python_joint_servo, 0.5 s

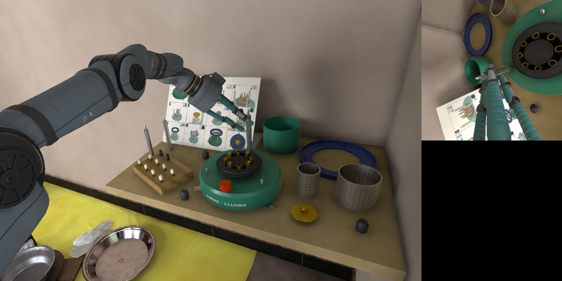R joints -31 20 77 30 -68 71 96, 833 8 177, 43 -58 -69, -90 -23 -36, 33. Torso joints 812. Base. Camera 118 -268 523, 77 44 -46, 45 -89 -11
arm.servo_j([-0.542, 0.350, 1.353, 0.517, -1.190, 1.232, 1.678])
arm.gripper.move(0.033)
torso.move(0.812)
base.move(0.000, 0.000, 0.000)

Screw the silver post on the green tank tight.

arm.servo_j([-0.584, 0.634, 0.972, 1.239, -0.665, 0.383, 1.194])
torso.move(0.811)
